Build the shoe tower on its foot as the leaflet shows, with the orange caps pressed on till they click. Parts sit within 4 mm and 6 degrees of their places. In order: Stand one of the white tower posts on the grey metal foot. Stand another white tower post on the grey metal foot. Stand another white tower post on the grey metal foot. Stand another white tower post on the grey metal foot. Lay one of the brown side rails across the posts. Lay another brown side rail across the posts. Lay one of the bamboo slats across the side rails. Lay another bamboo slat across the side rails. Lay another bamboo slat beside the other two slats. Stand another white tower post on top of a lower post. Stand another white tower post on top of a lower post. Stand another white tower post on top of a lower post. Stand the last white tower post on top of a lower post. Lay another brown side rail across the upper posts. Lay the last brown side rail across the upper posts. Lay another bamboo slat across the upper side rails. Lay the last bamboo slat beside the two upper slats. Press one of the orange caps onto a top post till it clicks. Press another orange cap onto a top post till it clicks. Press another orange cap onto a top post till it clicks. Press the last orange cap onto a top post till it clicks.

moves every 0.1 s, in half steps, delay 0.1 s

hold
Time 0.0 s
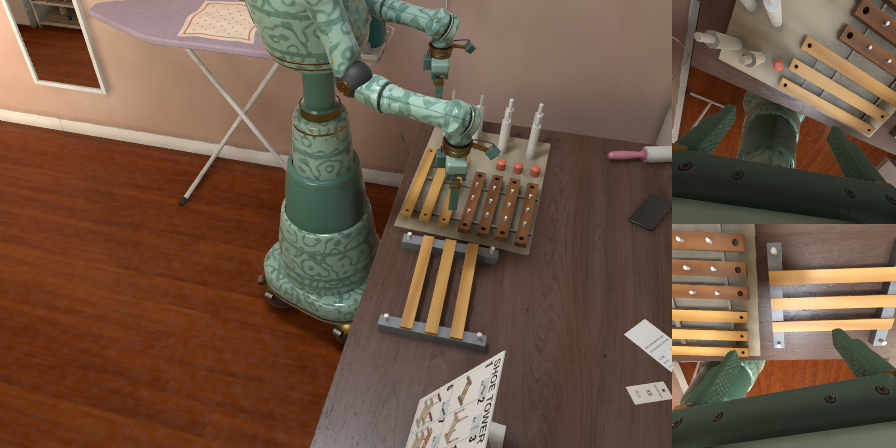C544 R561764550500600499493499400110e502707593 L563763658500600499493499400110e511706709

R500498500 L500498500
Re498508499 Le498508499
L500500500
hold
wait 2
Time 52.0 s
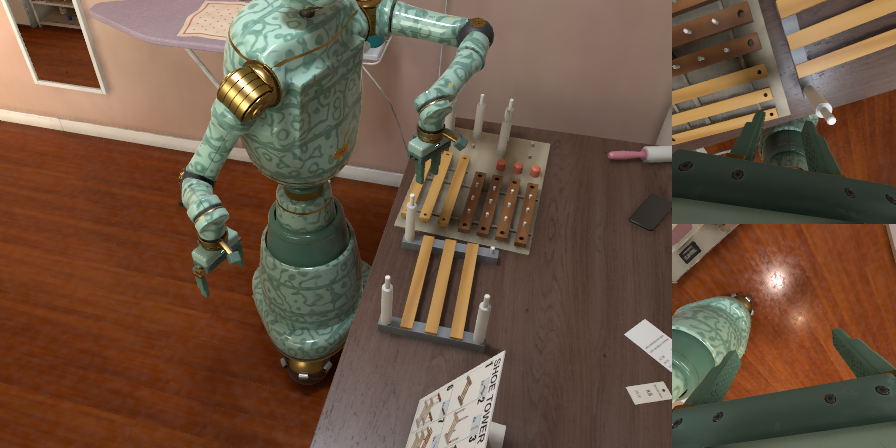C544 R419796510500600500441500419110e398769573 L550771576500600499425499434045e584706641

L581508602501516498500
L582506601501516498500
L581508602503514500500
L584508602503514500500
L581508602503516500500
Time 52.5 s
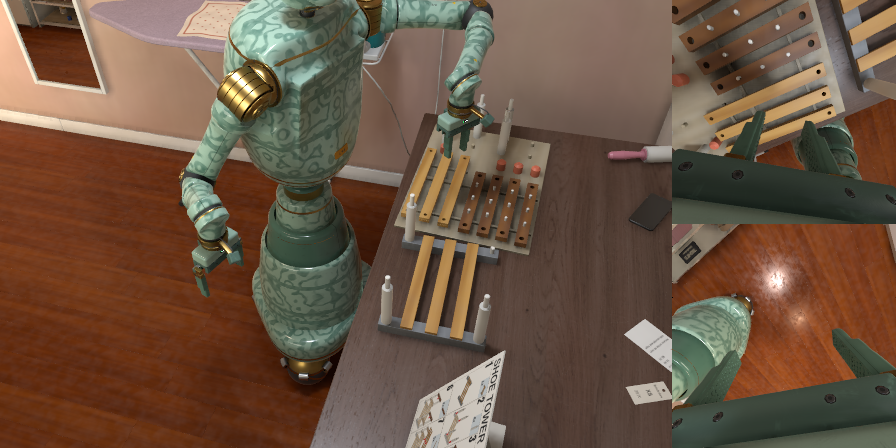C544 R419796510500600500441500419110e398769573 L572773603500600499416499445045e588709674

L581506602501516498500
L582506601501514498500
L582508601503514500500
L581506599503514500500
L579506601500514500500
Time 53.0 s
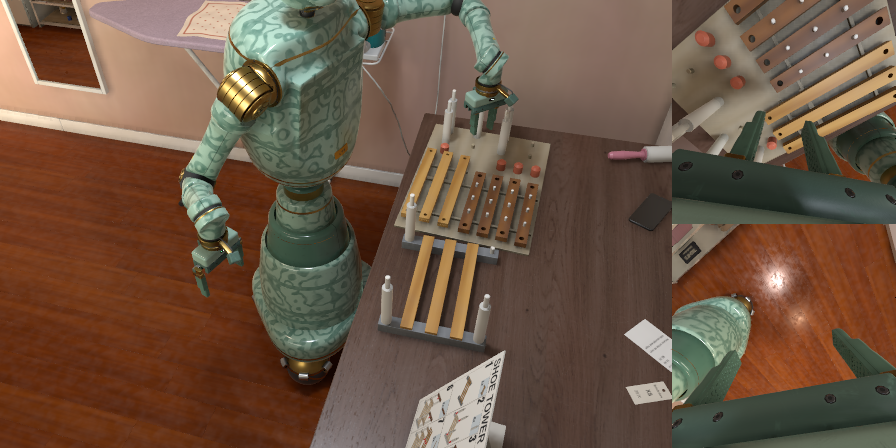C544 R419796510500600500441500419110e398769573 L592774627500600499410499457045e580709701

L579506598500516500500
L573506593501514498500
L565504580501512498500
L550502562501510498500
L534500540
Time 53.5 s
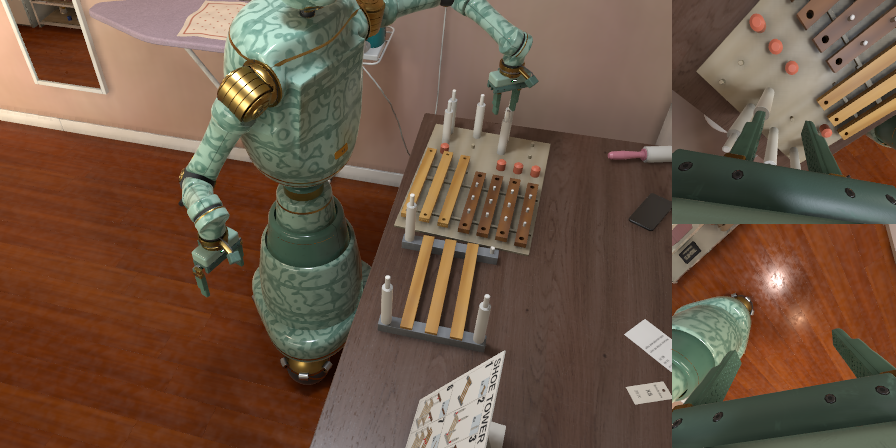C544 R419796510500600500441500419110e398769573 L615776655499600499404499471045e573708713

L516500519501502498500
hold
L500500500
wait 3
L498500499
L497500497
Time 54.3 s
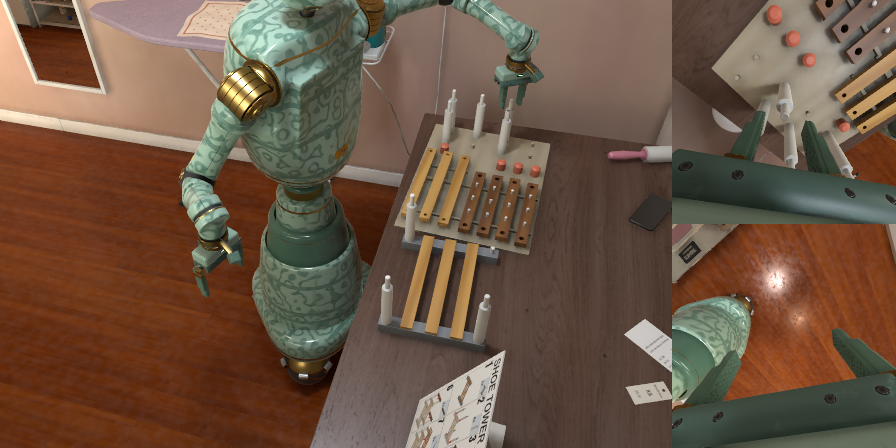C544 R419796510500600500441500419110e398769573 L620777661500600500404500473045e572708714

hold
hold
L500502500
L500516500
L500534500
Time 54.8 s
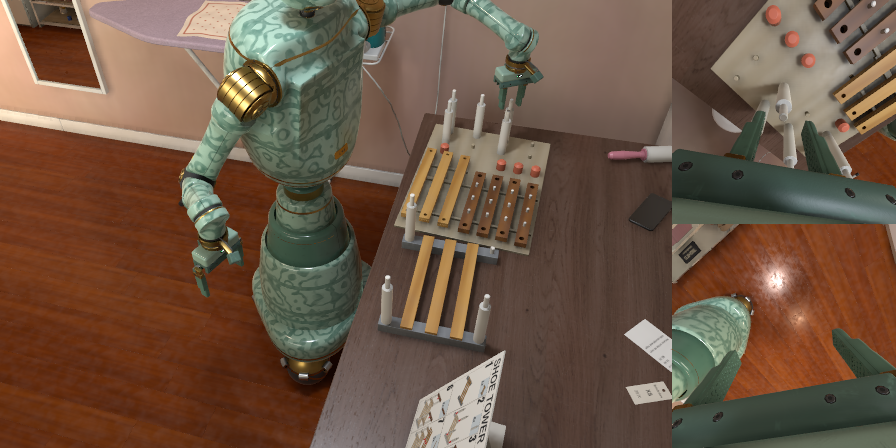C544 R419796510500600500441500419110e398769573 L619777660500600500404500473045e572708714

L500550500
L500560500
L498562499
L498556499
L499544502
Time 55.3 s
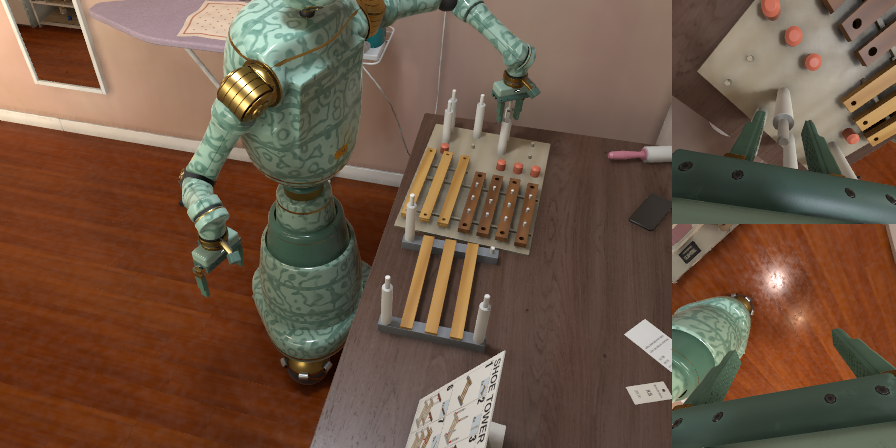C544 R419796510500600500441500419110e398769573 L619791660499600500404499473045e574712712

L500530503
L500516500
hold
hold
L499498502500500500460
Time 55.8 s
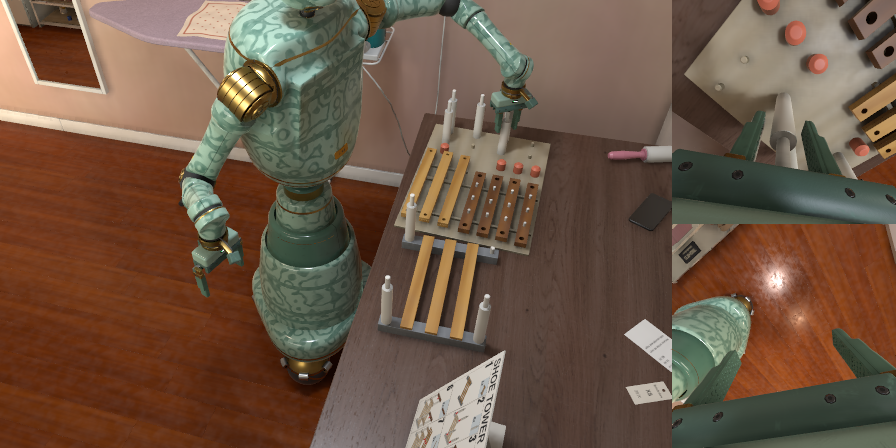C544 R419796510500600500441500419110e398769573 L619798660500600500404500473045e575715710

L499498502500500500460
L500498500500500500473
hold
hold
hold
L500482500
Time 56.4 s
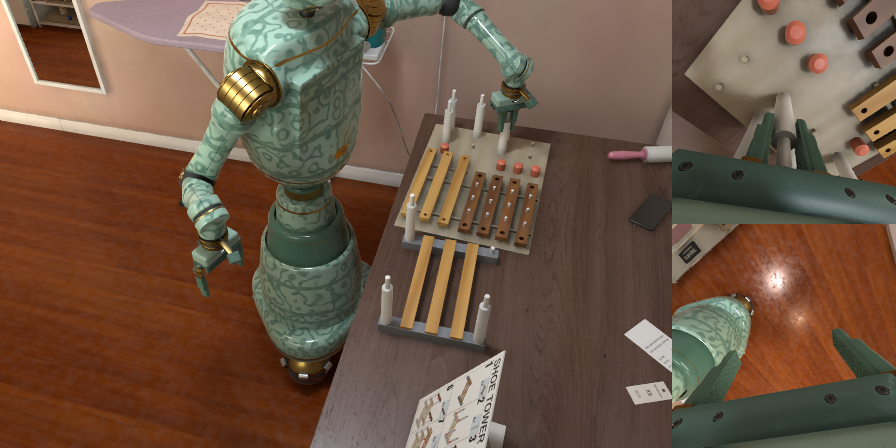C544 R419796510500600500441500419110e398769573 L619798660500600500404499473024e575714710

L498462499
L498442493
L497432482
L497442461499500502500e510482488
L498462445
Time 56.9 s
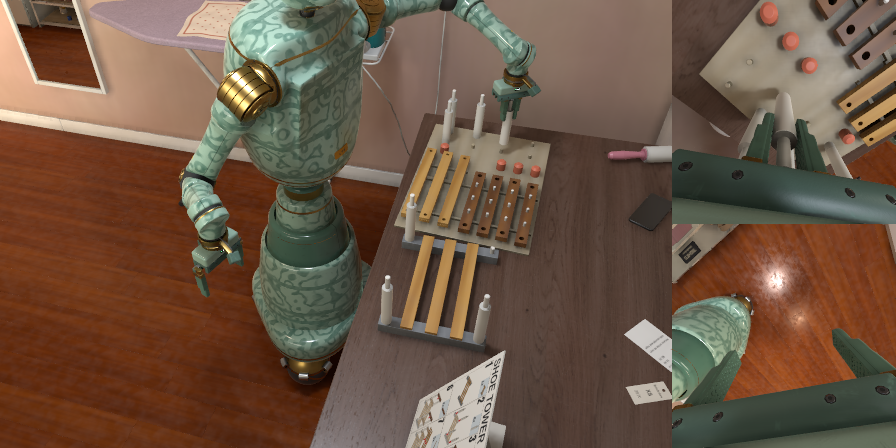C544 R419796510500600500441500419110e398769573 L619785657500600499404500473024e574711712

L498478448
L499488462
L499494480
L500496494
L498498499498500499500
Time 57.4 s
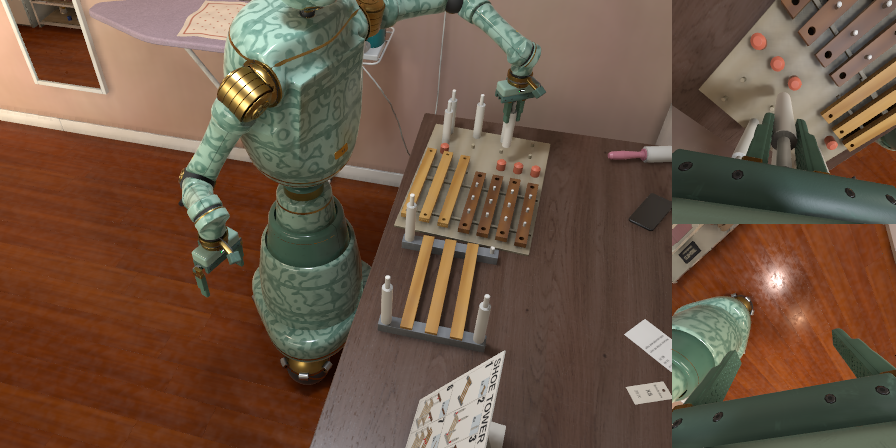C544 R419796510500600500441500419110e398769573 L618781647499600499404499473024e578710706

hold
hold
hold
B502495500
B505486500
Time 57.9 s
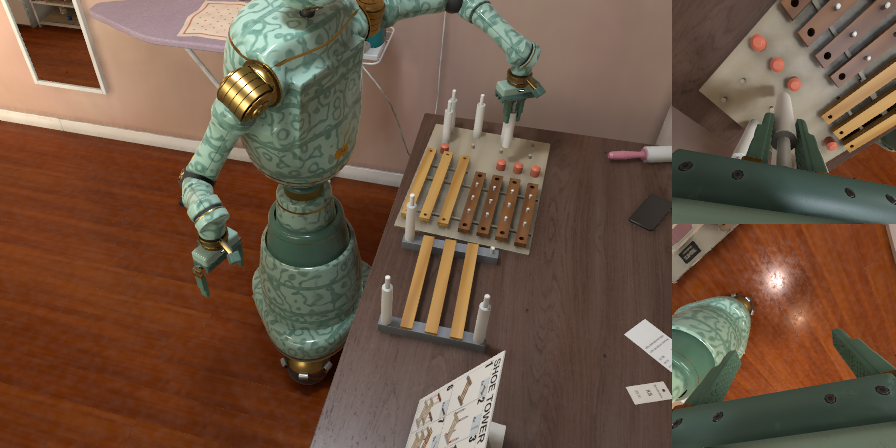C544 R419796510500600500441500419110e398769573 L618781647500600499404499473024e578710706

B509477500
B513468500
B516459500
B518452500
B520446500
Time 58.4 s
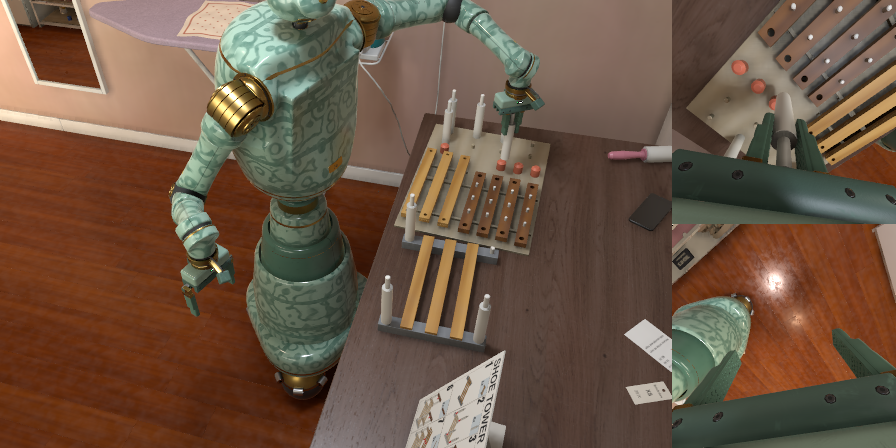C544 R415795496500600499441499419110e394769559 L615781633499600499404499473024e574710691

B522442500
B524438499
B524437499
B524438500
B523440500
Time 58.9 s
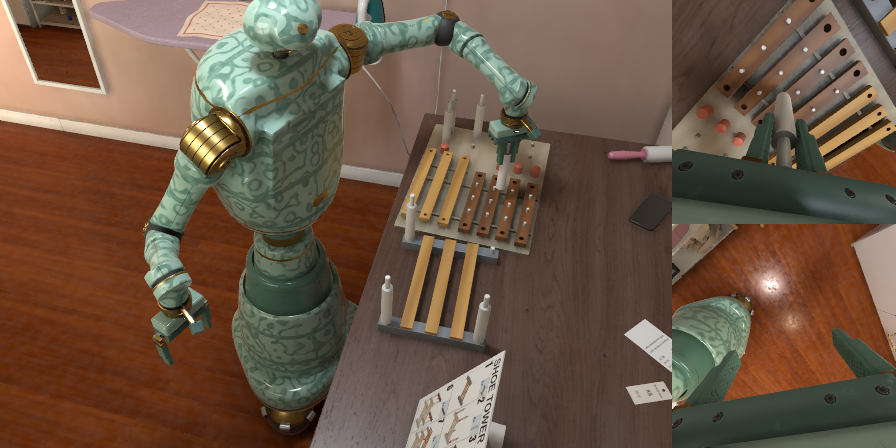C544 R405796459500600500441500419110e385769526 L604781596500600499404499473024e565710658

B522443500
B520449500
B517455500
B514462500
B511471500
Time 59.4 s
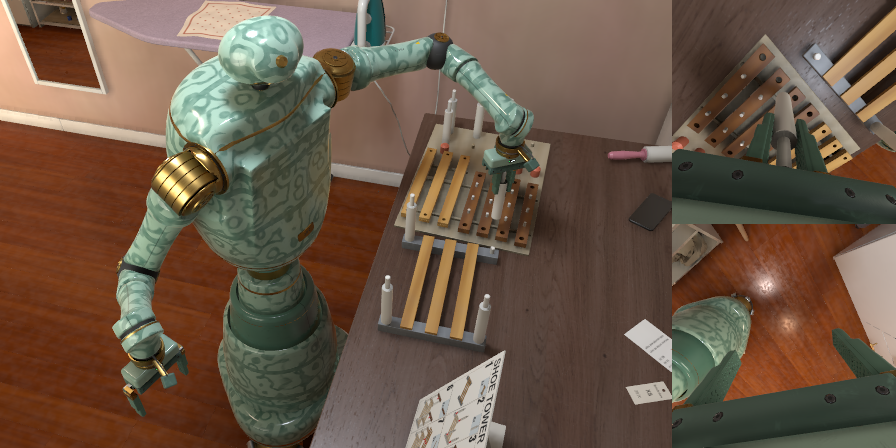C544 R397796430500600500441500419110e376769495 L596781567500600499404499473024e556710628

B508481500
B504490500
hold
hold
hold
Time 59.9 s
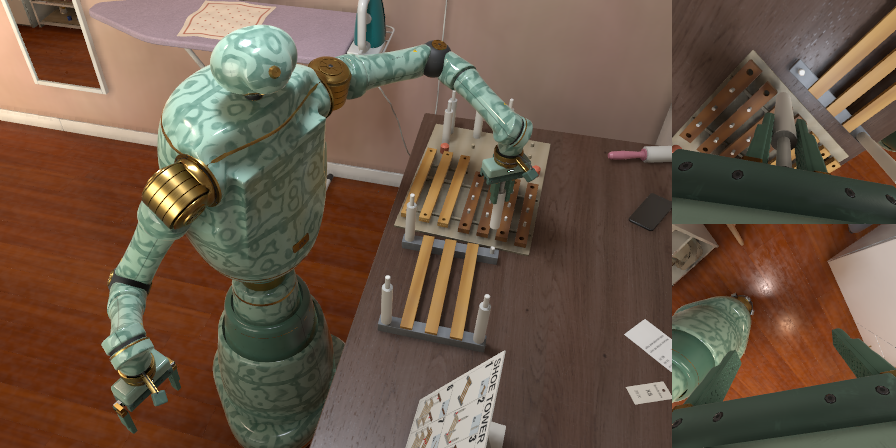C544 R395796423500600500441500419110e374769486 L594781560500600499404499473024e554710618

hold
hold
hold
L497498482
L497500461
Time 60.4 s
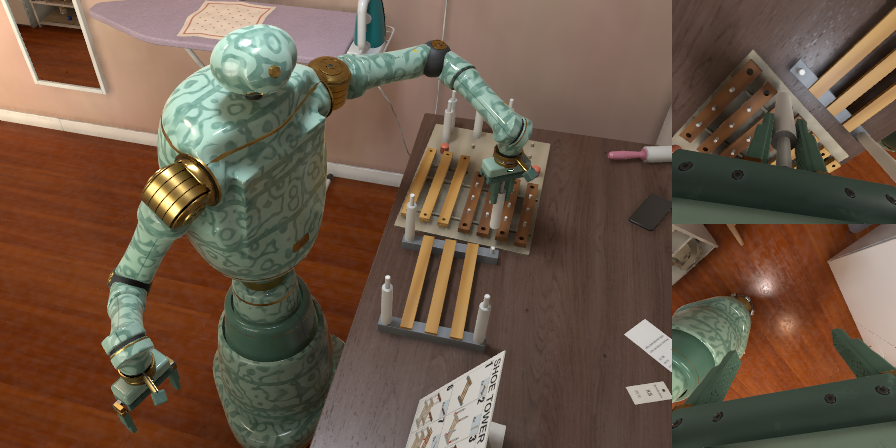C544 R395796423500600500441500419110e374769486 L594781559500600499404499473024e554710618

L496500441
L494500434501500498500
L493498444
L496498459
L497500479
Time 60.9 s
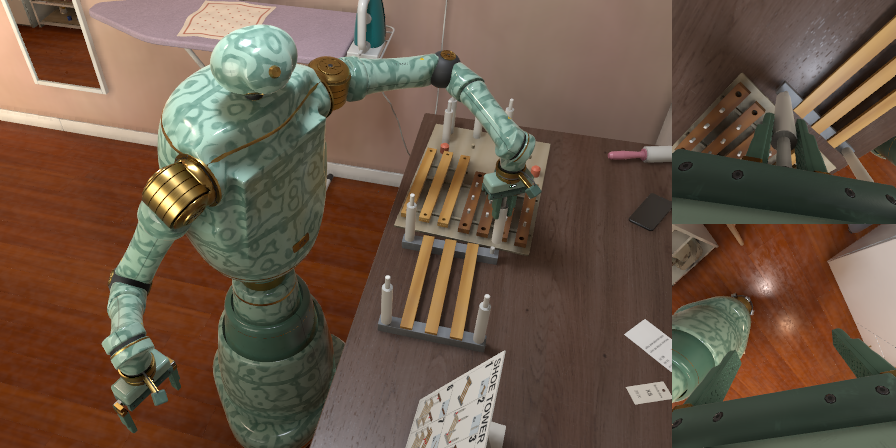C544 R395796423500600500441500419110e374769486 L593781544500600500404500473024e558712608

L498500493
hold
hold
L499502502
L499506504
L498508506
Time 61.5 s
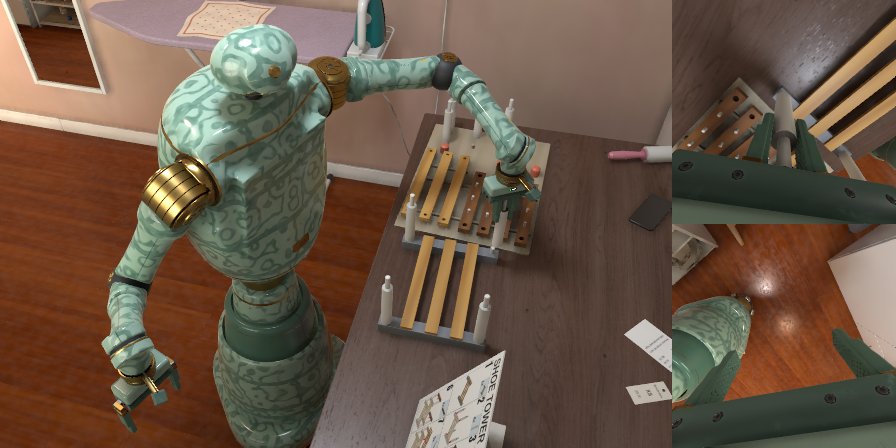C544 R395796423500600500441500419110e374769486 L593781543500600499404500473024e559712606

L498506506502500501500
L498506506
L498508506
L498508506
L498508506
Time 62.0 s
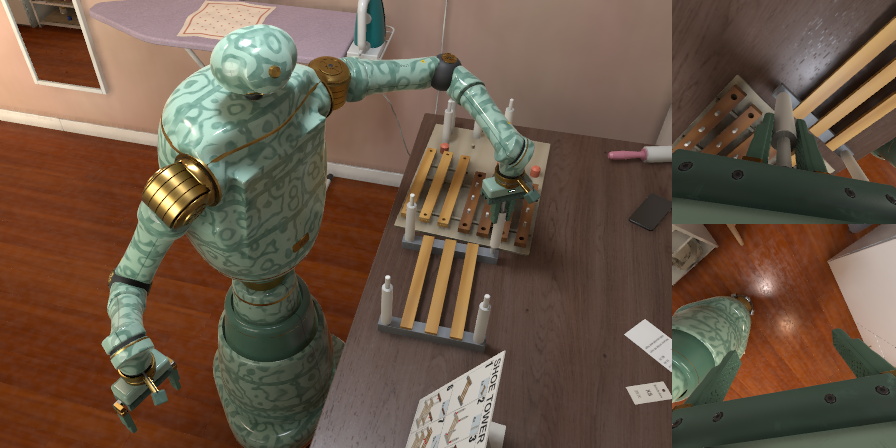C544 R395796423500600500441500419110e374769486 L592783544499600500404499473024e559713607

L498508506499500502500
L499508504
L499508504
L499510502
L499510502
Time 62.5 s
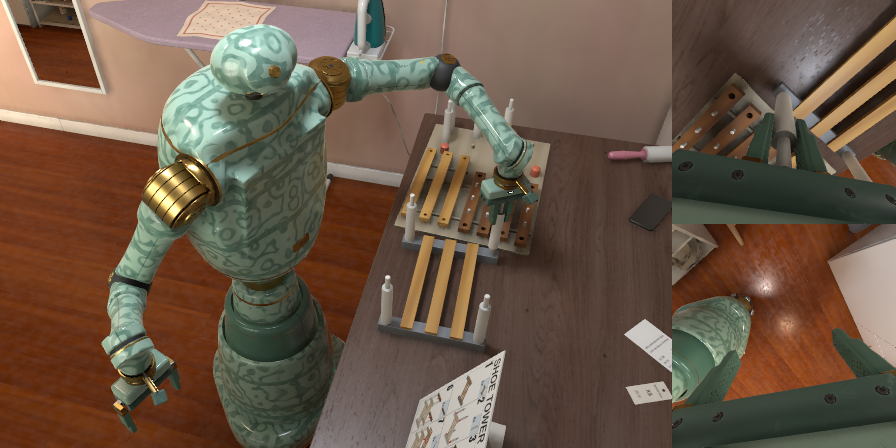C544 R395796423500600500441500419110e374769486 L592786546499600500404499473024e558714608

L500510500
L500510500
L500510500
L499510502
L497508500
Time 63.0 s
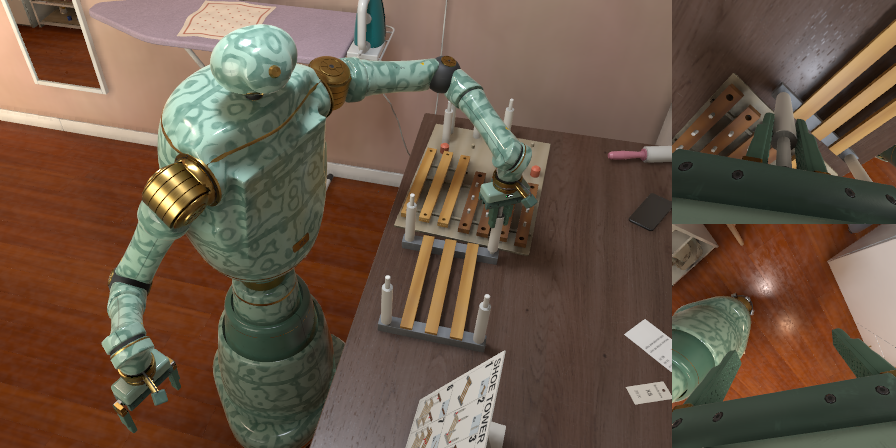C544 R395796423500600500441500419110e374769486 L592789546499600500404499473024e558715607

L498508499
L498510499
L500510500
L500510500
L500508500
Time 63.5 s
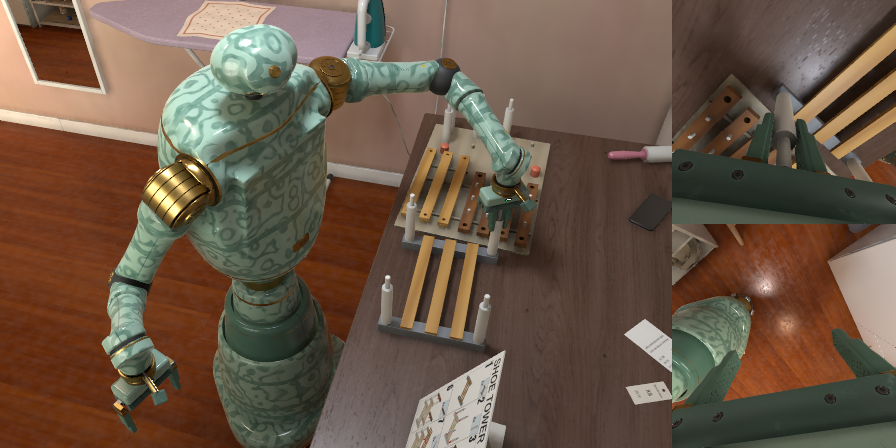C544 R395796423500600500441500419110e374769486 L592792546499600500404499473024e558716607

hold
hold
hold
L500500500
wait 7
L500500500500500500520
hold
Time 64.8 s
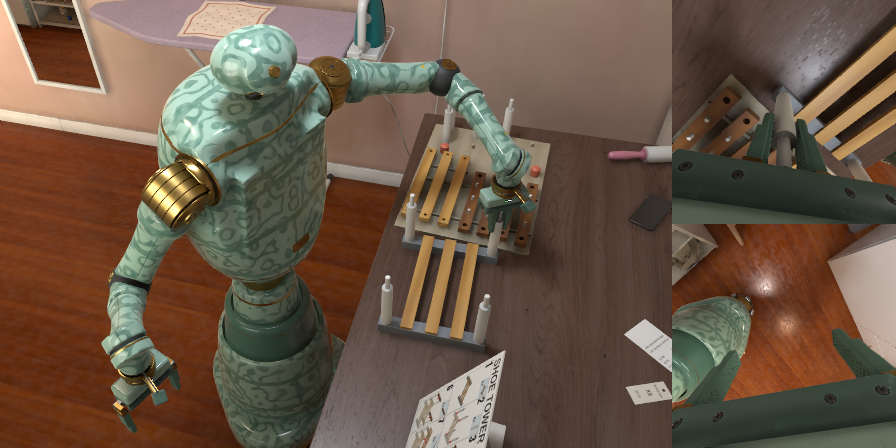C544 R395796423500600500441500419110e374769486 L592793546499600500404499473024e558717606

hold
hold
L500494500
L499476502
L499452502
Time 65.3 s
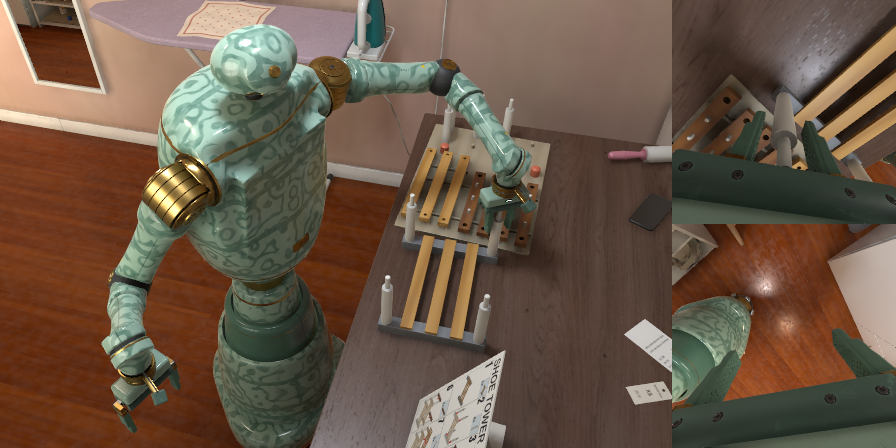C544 R395796423500600500441500419110e374769486 L592792546499600500404499473044e558717606

L499426502
L503414508500504500500
L514428536500514500500
L524458561500522500500
L531502574500528500500
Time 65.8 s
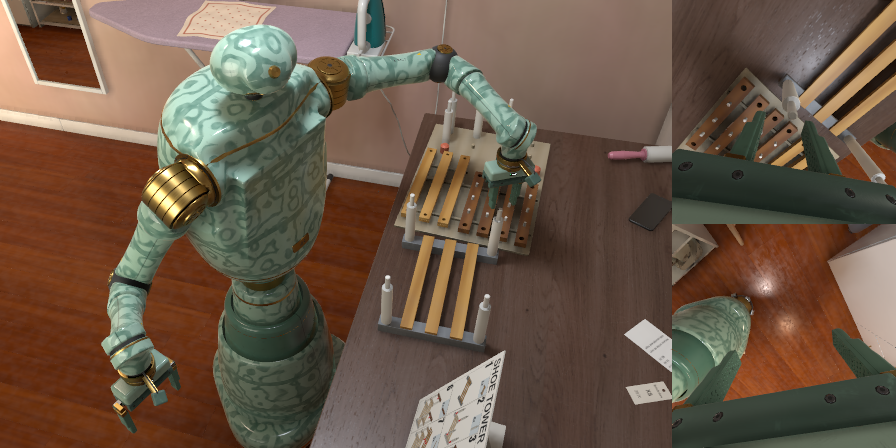C544 R395796423500600500441500419110e374769486 L593775549499600499403499478044e557710612

L534538580502532501500
L534556580500530500500
L532560579500530500500
L532560579500530500500
L534560577501530498497
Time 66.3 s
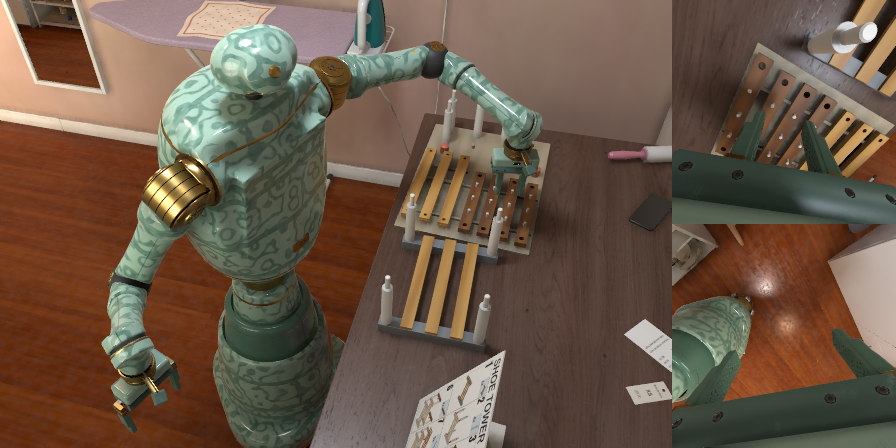C544 R395796423500600500441500419110e374769486 L603785572498600499400498508044e552712620

L534558574500528497500
L529552567498526499500
L521540552501520498500
L514528536501514498500
L508514518
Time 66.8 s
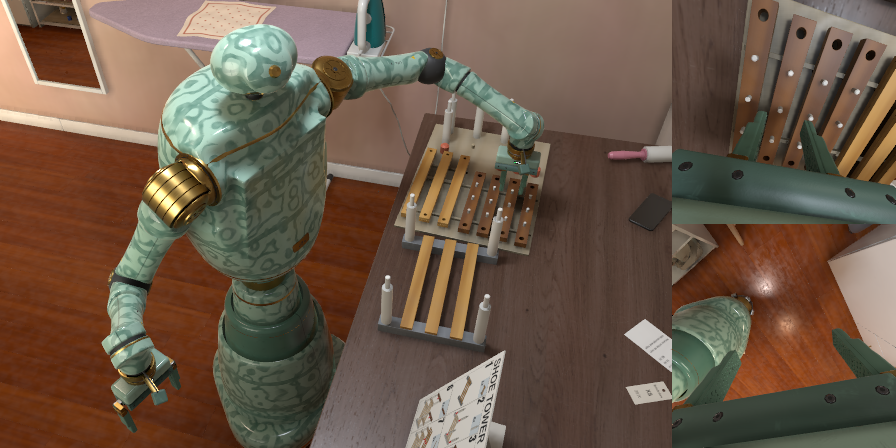C544 R395796423500600500441500419110e374769486 L610799589499600500405499531041e551717621

hold
hold
L500502500
L501518498498502499500
L501536498
L501544498
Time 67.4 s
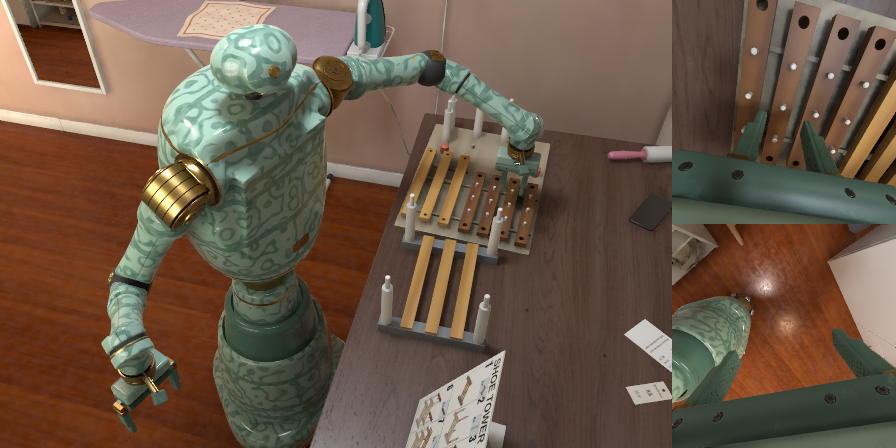C544 R395796423500600500441500419110e374769486 L611802591499600499406500533041e551718620

L501544498501500498500e506514481
L501538498
L500530500
L500530500
L500528500
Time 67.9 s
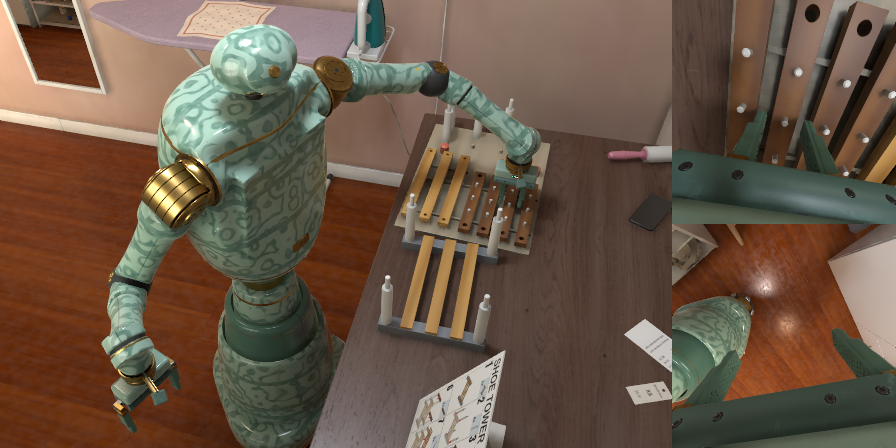C544 R395796423500600500441500419110e374769486 L612813590500600499406500533041e553723615

L498526499
L499524502
L500514500
L500504500
hold
